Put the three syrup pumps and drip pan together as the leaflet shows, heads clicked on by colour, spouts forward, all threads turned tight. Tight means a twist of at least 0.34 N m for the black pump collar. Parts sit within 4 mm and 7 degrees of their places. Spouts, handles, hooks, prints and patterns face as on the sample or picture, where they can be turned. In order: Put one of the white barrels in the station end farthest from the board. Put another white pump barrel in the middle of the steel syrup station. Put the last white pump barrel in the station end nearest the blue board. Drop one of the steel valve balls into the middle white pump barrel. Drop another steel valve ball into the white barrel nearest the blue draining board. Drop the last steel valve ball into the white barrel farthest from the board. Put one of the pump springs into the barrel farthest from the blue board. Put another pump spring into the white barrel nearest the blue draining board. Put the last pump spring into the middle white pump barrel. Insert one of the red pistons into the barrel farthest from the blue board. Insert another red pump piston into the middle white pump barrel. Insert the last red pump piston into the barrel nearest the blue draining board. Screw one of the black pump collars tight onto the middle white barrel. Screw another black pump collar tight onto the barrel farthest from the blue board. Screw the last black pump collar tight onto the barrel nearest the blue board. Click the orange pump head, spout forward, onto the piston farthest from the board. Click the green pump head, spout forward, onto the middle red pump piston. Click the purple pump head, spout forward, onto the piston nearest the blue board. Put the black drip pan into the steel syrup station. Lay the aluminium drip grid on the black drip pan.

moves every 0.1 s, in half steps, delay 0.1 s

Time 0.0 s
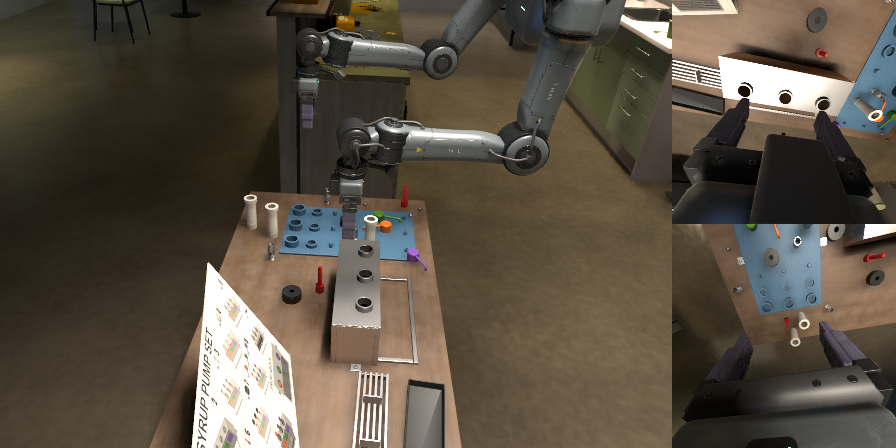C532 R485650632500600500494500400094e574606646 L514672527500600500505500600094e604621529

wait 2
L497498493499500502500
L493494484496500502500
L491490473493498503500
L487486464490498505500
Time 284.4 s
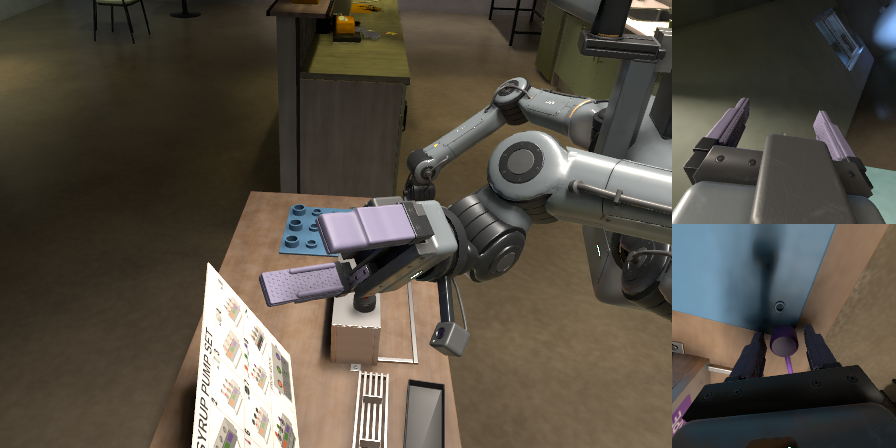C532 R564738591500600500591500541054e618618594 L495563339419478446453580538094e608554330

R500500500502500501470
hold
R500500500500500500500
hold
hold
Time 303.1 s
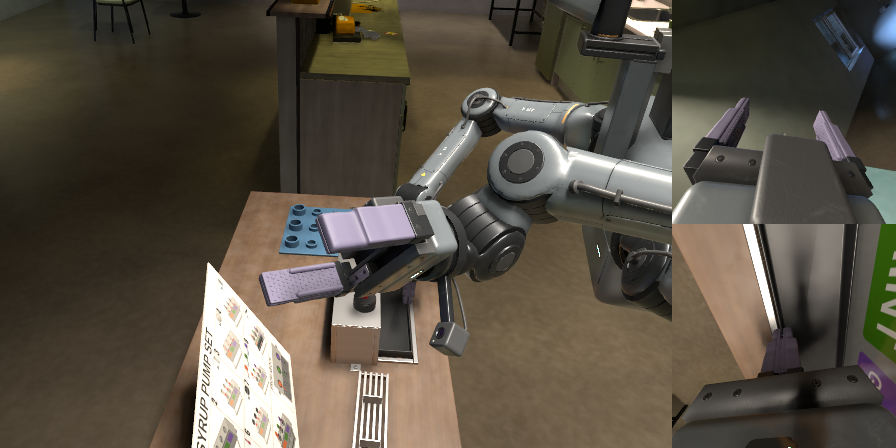C532 R555738541499600498400500505002e596621582 L495563339419478446453580538094e608554330

hold
R502498497
R504490498
R507482500503500499500
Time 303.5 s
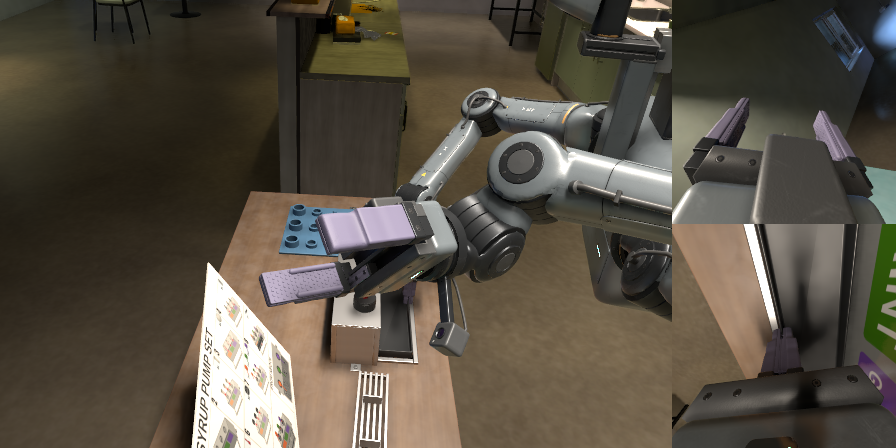C532 R555737540500600499400500506002e596621582 L495563339419478446453580538094e608554330

R514480499
R532488501
R551496501500500500500
R559500499
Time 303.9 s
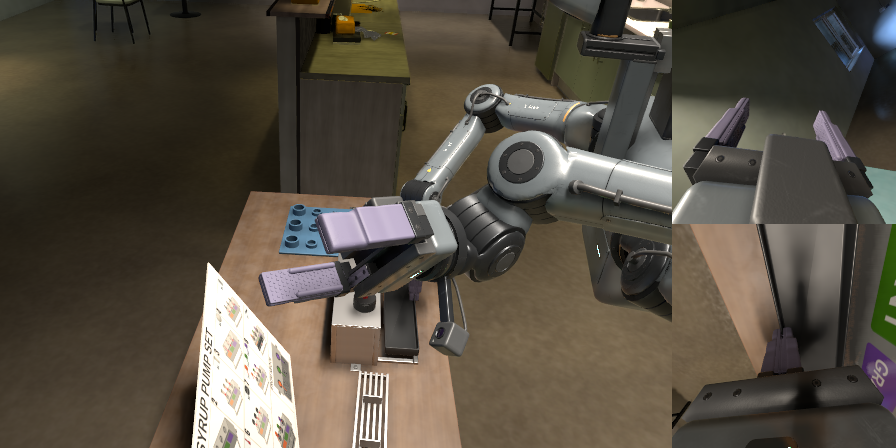C532 R560735540500600500400500506002e598619584 L495563339419478446453580538094e608554330

R555500498e526496516
R539498498
R522498499
R512500500
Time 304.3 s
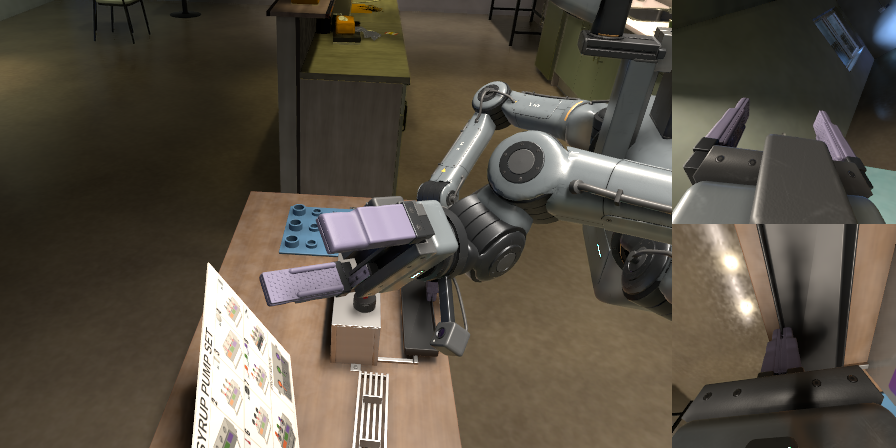C532 R571735540500600500400500506002e604619587 L495563339419478446453580538094e608554330

hold
hold
hold
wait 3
R490500501
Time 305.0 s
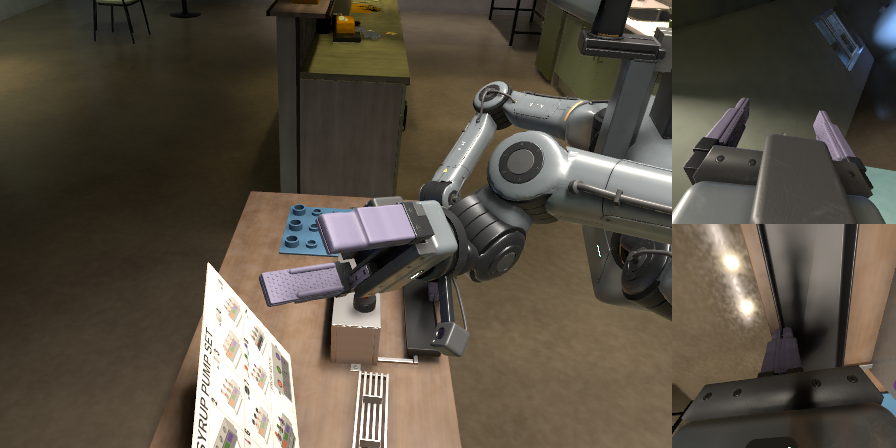C532 R572735540500600500400500506002e605619588 L495563339419478446453580538094e608554330

R479500504
R462500505
R449500506497500501500
R445500506
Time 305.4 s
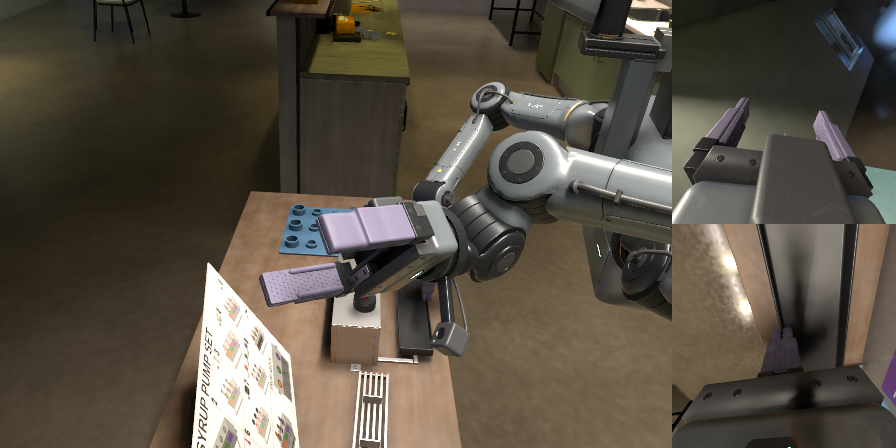C532 R564735541500600499400500505002e601619586 L495563339419478446453580538094e608554330

R448500508
R461500506499500502500
R475500503
R487504502497500501500
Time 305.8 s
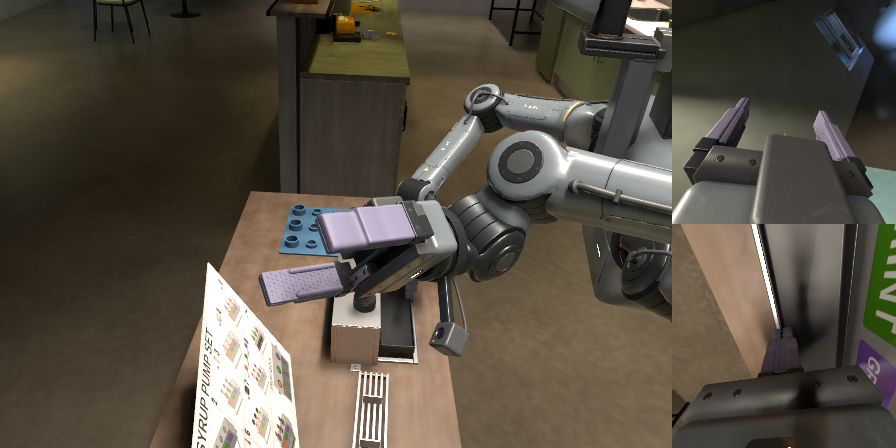C532 R556735542500600498400500505002e598619584 L495563339419478446453580538094e608554330

R496508500
R500510500497500501500
R500510500
R501510506
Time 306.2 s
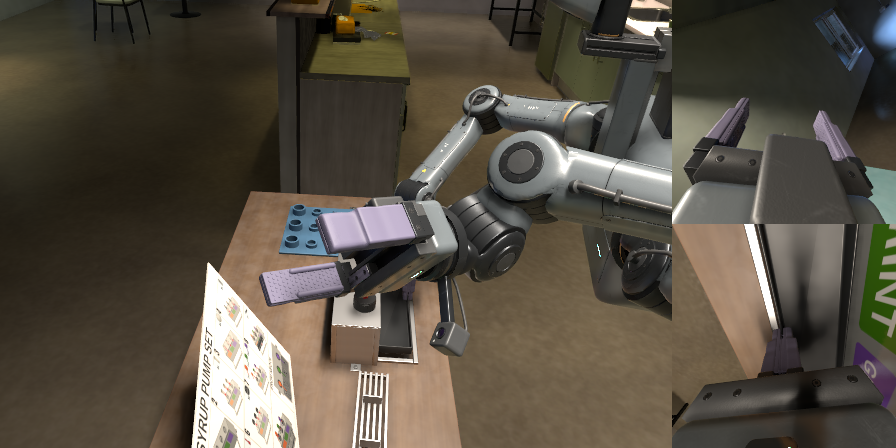C532 R555736542500600499400500505002e597620582 L495563339419478446453580538094e608554330

R501510510
R501512510496500500500
R501514503497500501500
R502514497497500501500
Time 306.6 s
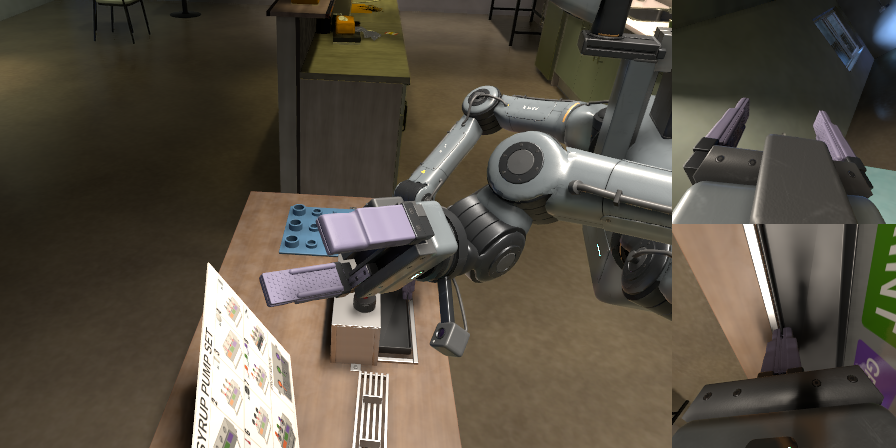C532 R555737544500600501400500505002e597620582 L495563339419478446453580538094e608554330

R502516497
hold
R502514497
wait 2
R502504497494500501500
R503496495
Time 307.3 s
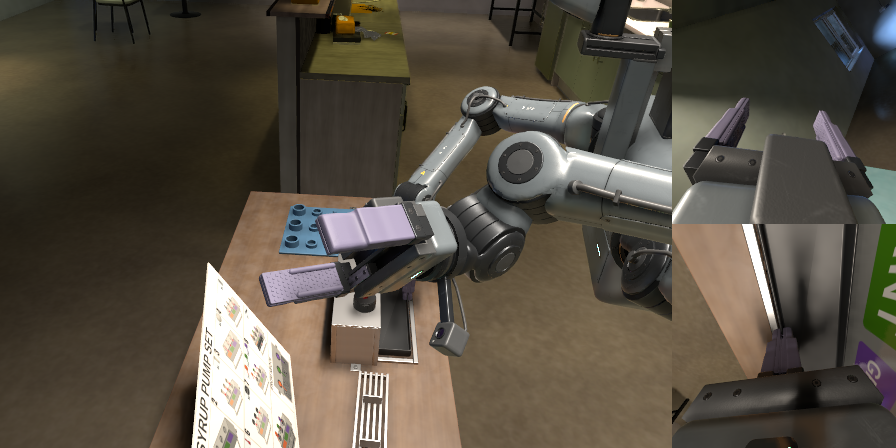C532 R555737544500600502400500505002e596620582 L495563339419478446453580538094e608554330

R508488495
R515482498
R534486495
R551496489
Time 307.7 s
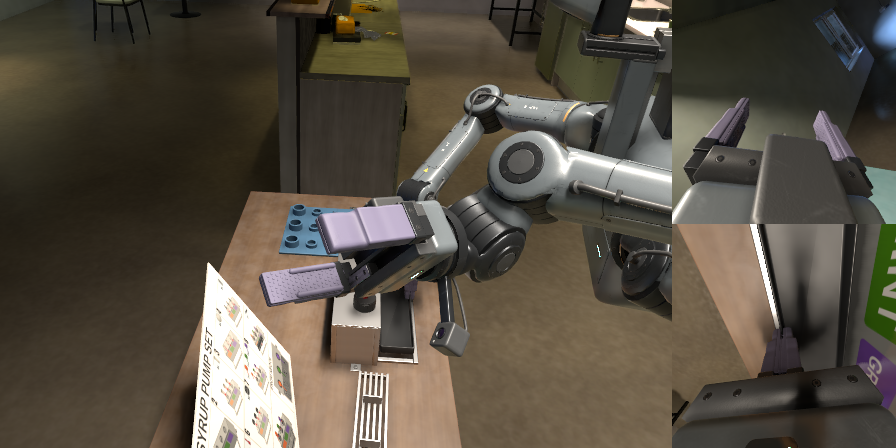C532 R558735543499600500400499505002e600619585 L495563339419478446453580538094e608554330

R559502487e520498513
R554500488
R537498492498500499500
R524500496
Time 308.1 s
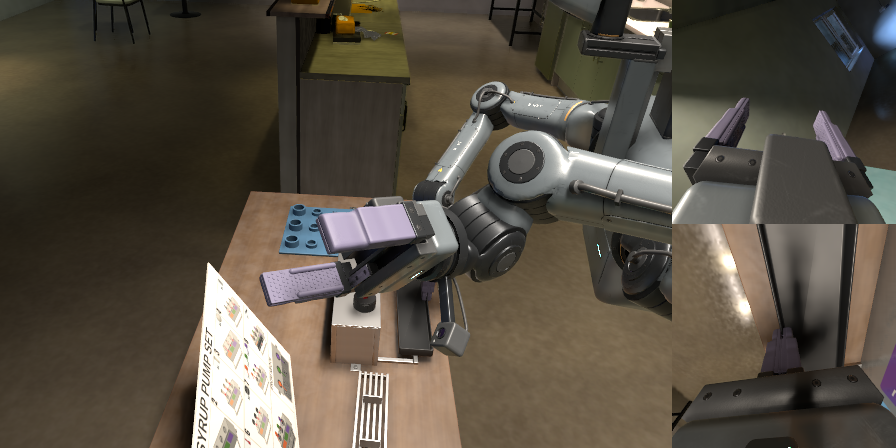C532 R569735540499600500400499505002e604619588 L495563339419478446453580538094e608554330

R511500497
R503500499
hold
hold
hold
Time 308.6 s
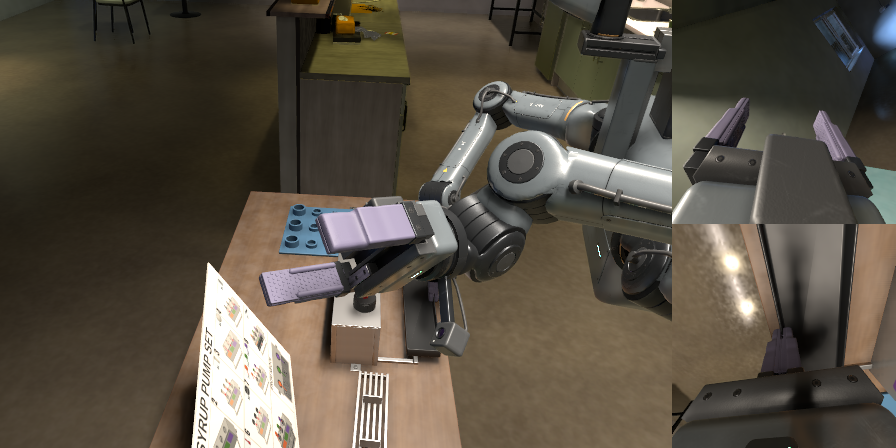C532 R572735540500600500400500505002e605619588 L495563339419478446453580538094e608554330

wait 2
R490500501
R480500502
R463500503
R450500505
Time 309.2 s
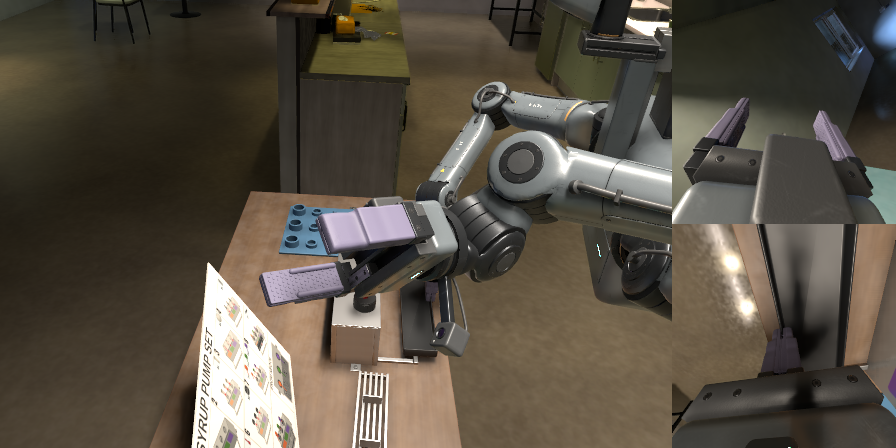C532 R567735540500600500400500505002e602619587 L495563339419478446453580538094e608554330

R446500504497500501500
R446500504
R460500504
R475502503499500502500
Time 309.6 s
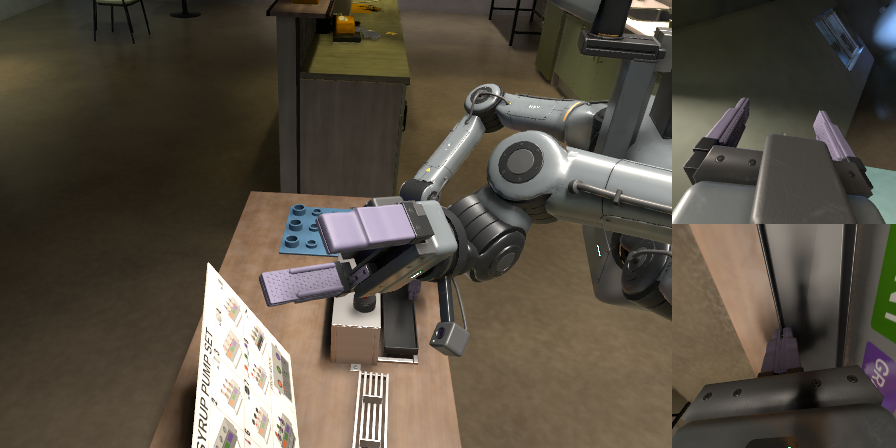C532 R557735541500600499400500505002e598619584 L495563339419478446453580538094e608554330

R488504500
R497508501497500501500
R500508500
R501508503497500501500
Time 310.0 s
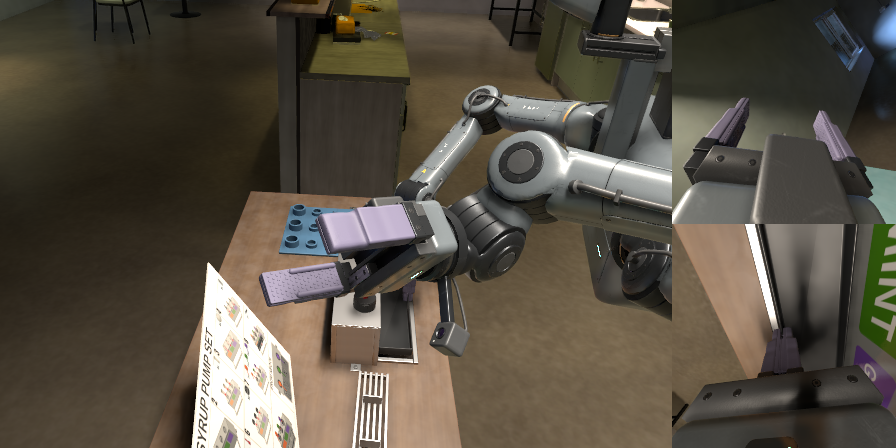C532 R555737541500600497400500505002e597620583 L495563339419478446453580538094e608554330

R499506506
R500504512
R500504507502500501500
R500506507507500500500
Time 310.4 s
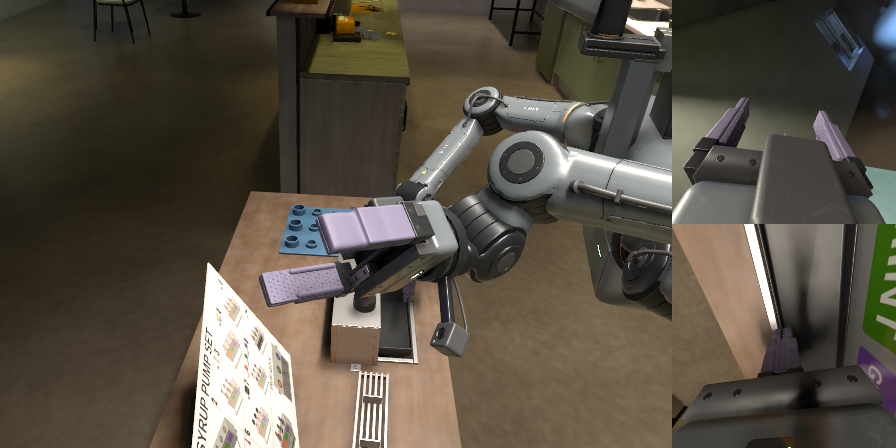C532 R555738542500600497400500505002e597621583 L495563338419478446453580538094e608554330

R501506506
R502506504
R502504504502500501500
hold
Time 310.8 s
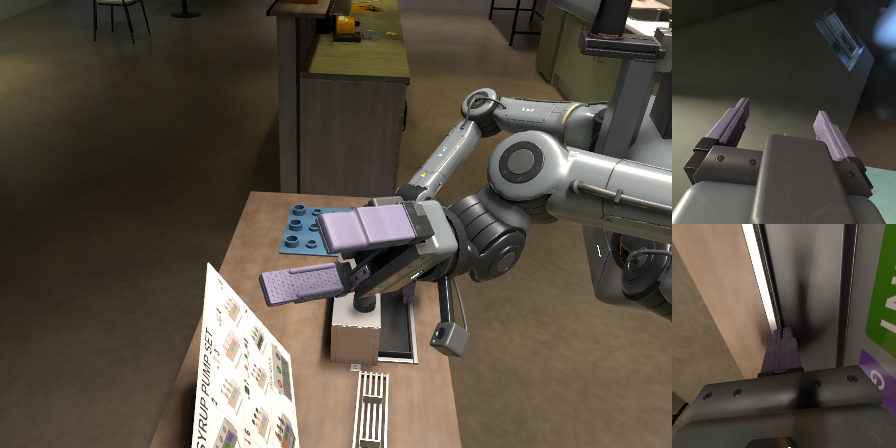C532 R555739542500600499400500505002e596621582 L495563338419478446453580538094e608554330

hold
R502504504501500498514
hold
hold
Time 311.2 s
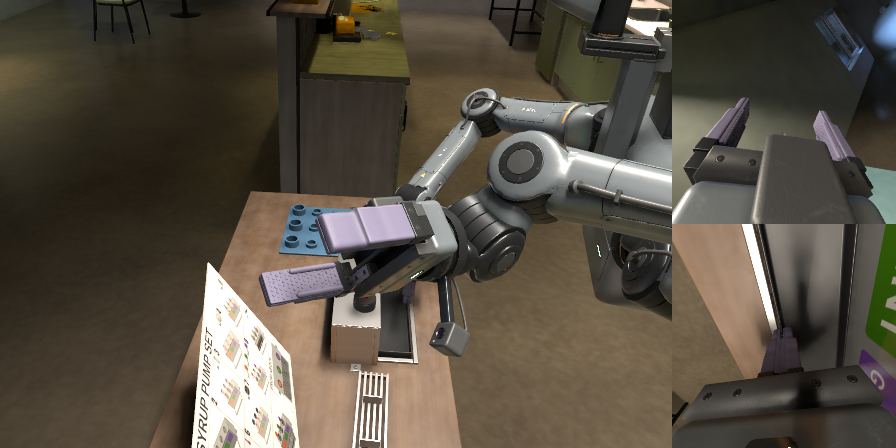C532 R555739542500600500400500505002e596621582 L495563339419478446453580538094e608554330

hold
hold
hold
R501498498
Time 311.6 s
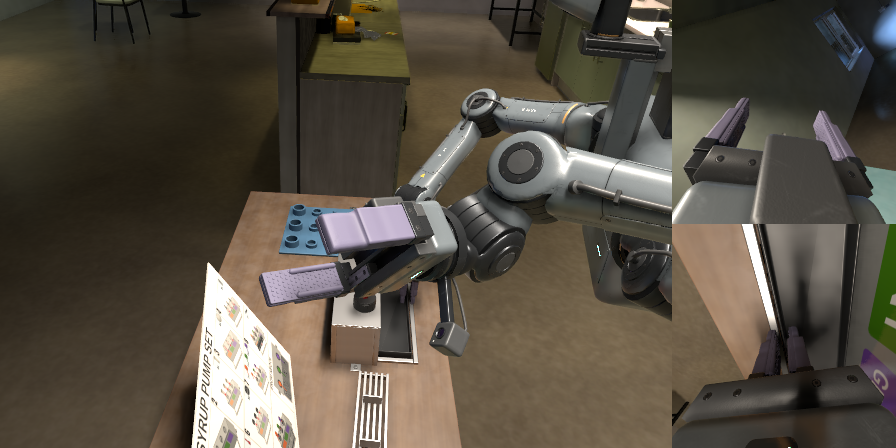C532 R555739542500600500400500505016e596622582 L495563339419478446453580538094e608554330

R501490498
R502480501
R506472501
R514470499
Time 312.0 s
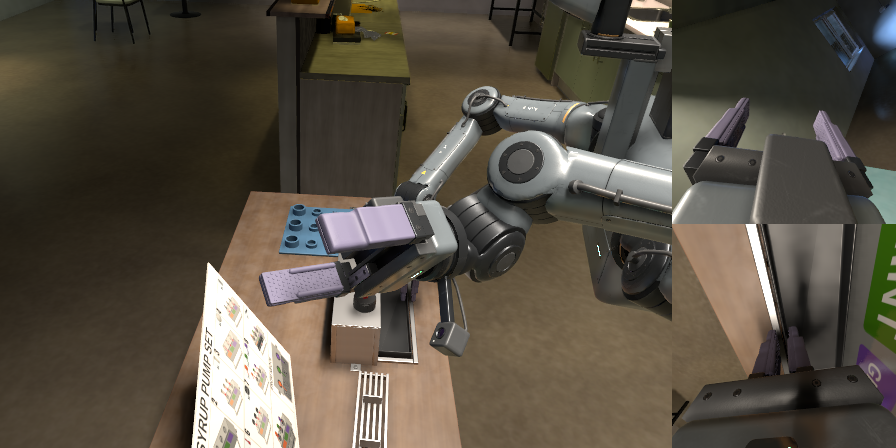C532 R556736542500600500400500505016e596620582 L495563339419478446453580538094e608554330

R535476496
R554482493500500500509
R550480488
R532474482500502500500e513486510
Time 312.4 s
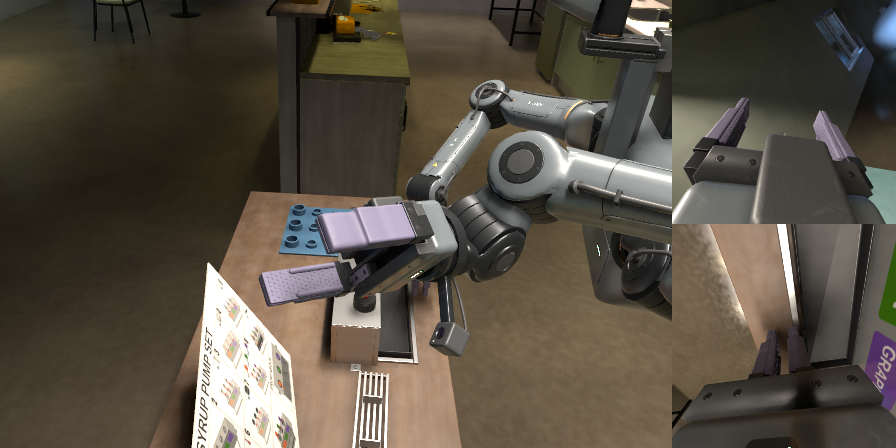C532 R565730541500600500400500505016e603617587 L495563339419478446453580538094e608554330

R513472475499512502500e501484503
R499470471499522502500
R486456458500528504500
R475442445500530504500
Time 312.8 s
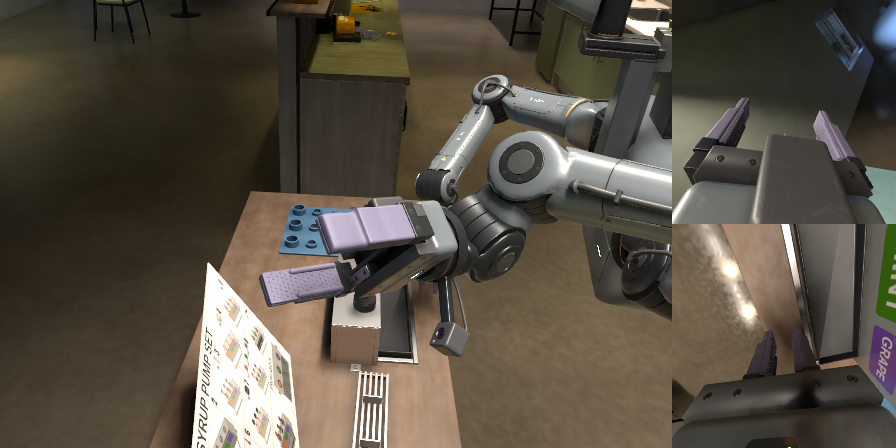C532 R566724535498600500401498517025e602614587 L495563339419478446453580538094e608554330

R470434437497532505500
R470432435497534505500
R471430433500536504500
R469430432500536504500
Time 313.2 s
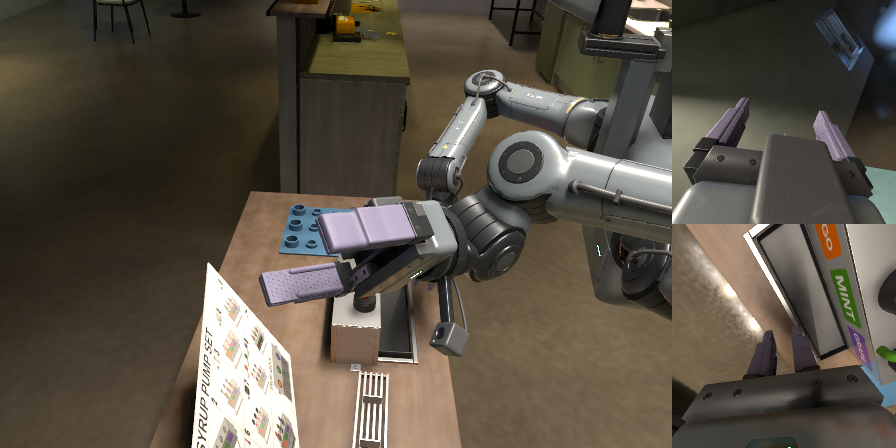C532 R559707520493600499410494544025e592609580 L495563339419478446453580538094e608554330

R470434435499536506500e453460457 Le499500502
R473438441499536506500e455442454
R476446448499536506500e459440449
R478454451497534505500e468440452
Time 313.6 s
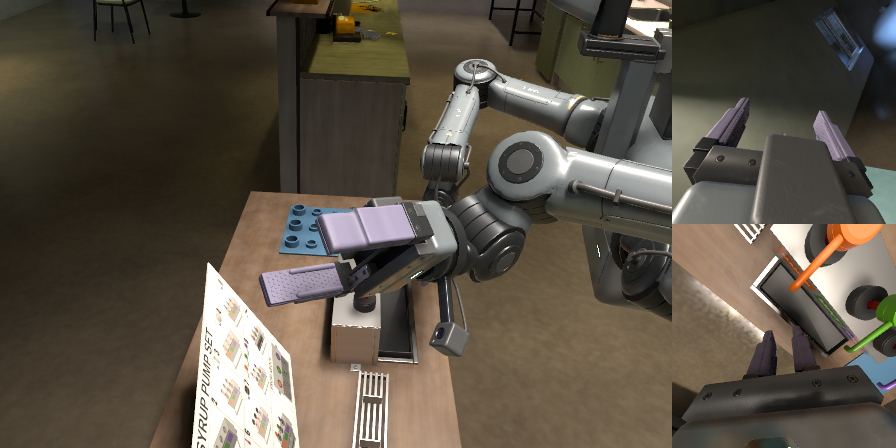C532 R554695508489599501424491564025e585601573 L495563339419478446453580538094e608554330

R477460453498528503500e472454454
R478464451499520502500
R479476450498518503500
R479494450498518503500e473486453
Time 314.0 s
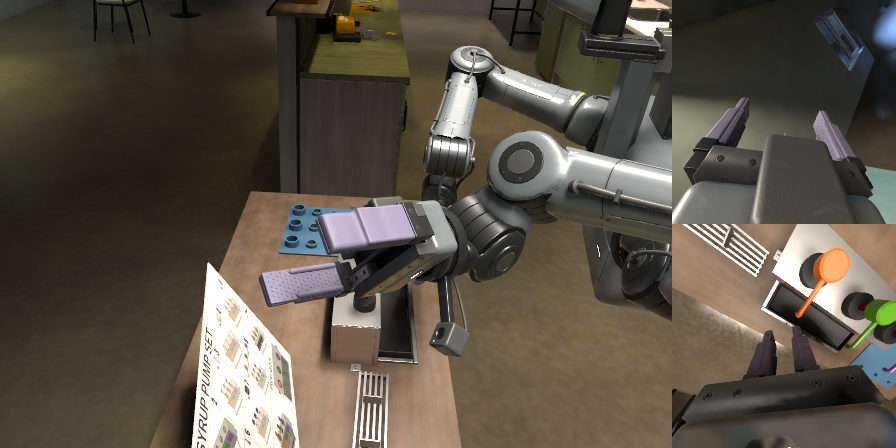C532 R548686496486599502439490579025e576591560 L495563339419478446453580538094e608554330

R477516449498518503500e469490443
R476532450497520505500e470508446
R476544450494526506500e472526450
R476548450494530506500e473542453
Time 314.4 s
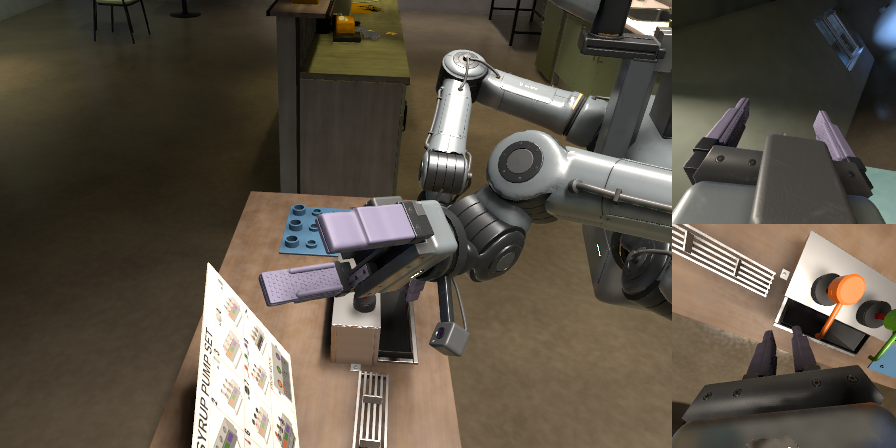C532 R543692484483599501454491588025e570592548 L495563339419478446453580538094e608554330

R477556446494534506500e473552448
R474566439493534507500e474558439
R471574436493534507500e478560433
R471574433491534506500e484568434
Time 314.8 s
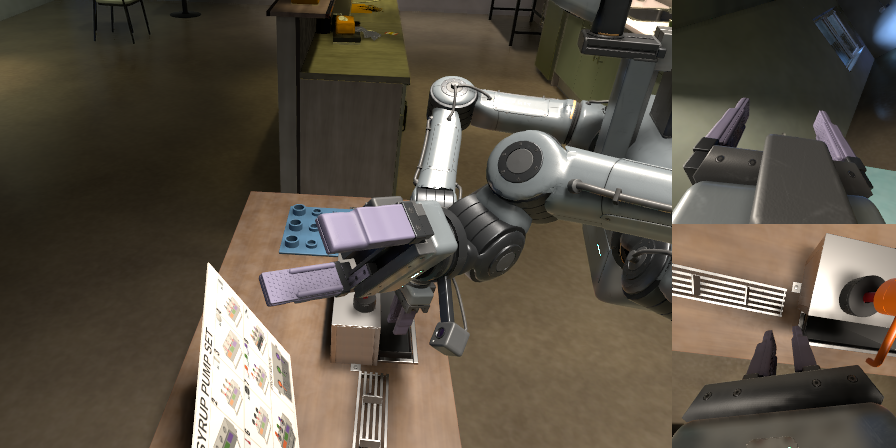C532 R538704473480598502475493597025e565601538 L495563339419478446453580538094e608553330

R471574436493534507500e491578438
R473568441493532507500
R477560449494526506500
R482546461497520505500
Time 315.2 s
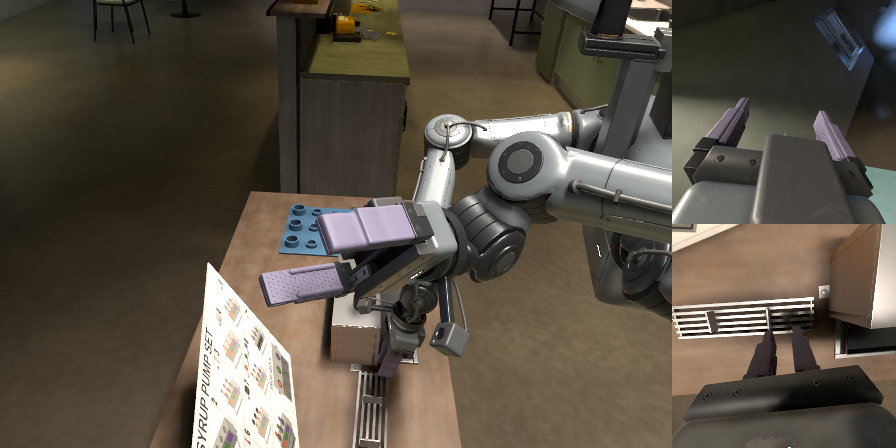C532 R532722458476597502502499600025e563620520 L495563338419478446453580538094e608553330

R488530474498514503500
R492516486499508502500
R497506493
hold
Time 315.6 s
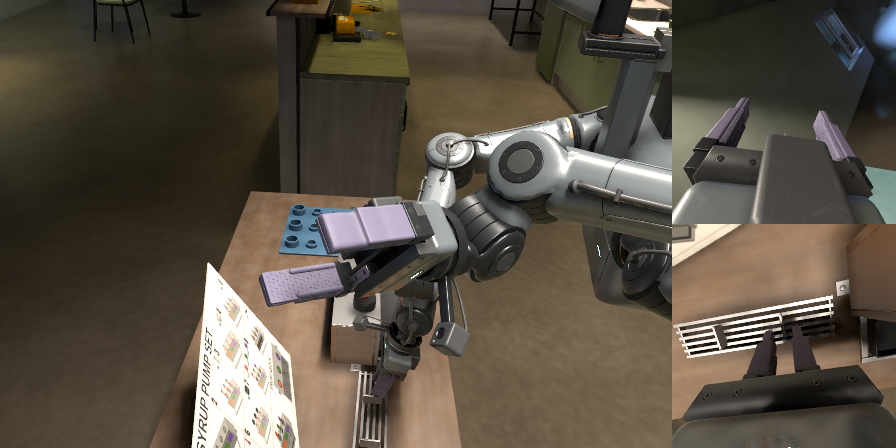C532 R530726454474597503510499600025e563624515 L495563339419478446453580538094e608553330

hold
hold
R499500502
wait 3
R498510499
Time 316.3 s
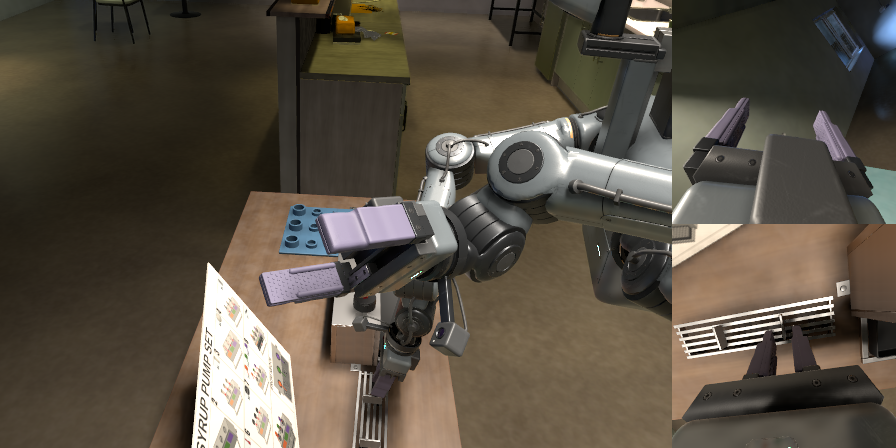C532 R530726454474597503509499600025e564624515 L495563339419478446453580538094e608553330

R494520499
R492532498
R491538499
R493534500
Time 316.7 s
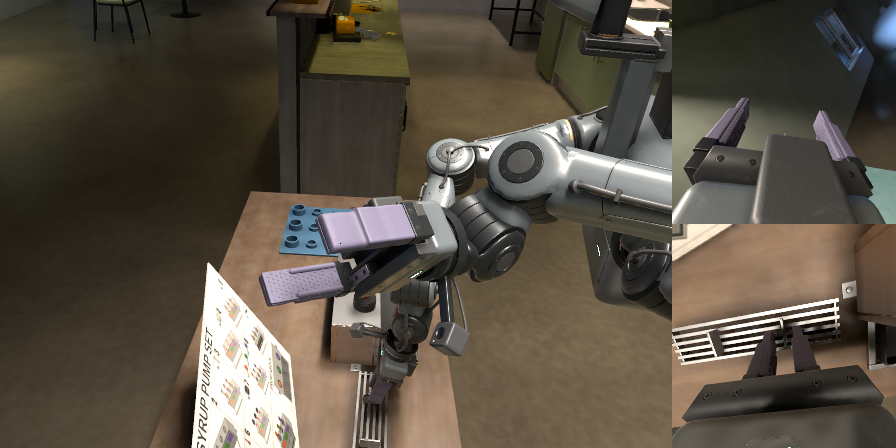C532 R528732454475597503509499600025e564628513 L495563339419478446453580538094e608553330

R493524500
hold
hold
R500500500
